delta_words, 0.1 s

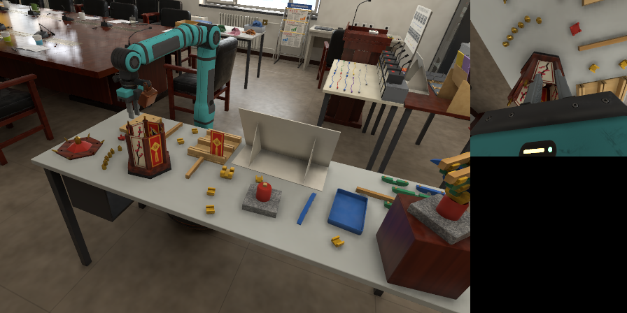R -394 526 1065, 0 100 0, 37 0 93, 26. Camera 1518, 4 56 83, 100 -7 0

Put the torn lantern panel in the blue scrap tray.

R right 57 up 18 near 6 ccw 5
